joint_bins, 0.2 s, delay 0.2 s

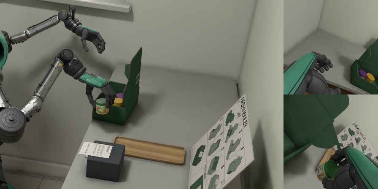R joints 21 55 -9 136 16 -99 49, 469 -334 130, 15 -26 -95, 90 -36 24, 40, tips 16 22 124, 20 77 125, 3 76 125, -13 71 122, -27 73 109. L joints 37 31 -10 99 71 -66 36, 588 136 156, -3 -83 -56, -100 3 1, 56, tips 15 -12 124, 21 -82 125, 4 -83 125, -13 -83 122, -28 -84 109. Torso joints 220. Base. Camera -79 -1797 975, 39 80 -45, 92 -38 11

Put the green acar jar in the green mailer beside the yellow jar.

149 107 107 117 115 115 129 66 128 128 128 128 128 128 128 128 128 128 128 128 128 128 128 128 128 128 128 128 128 128 149 128 128 128 128 128 128 128 128 128 128 128 128 128 128 128 128 128 128 128
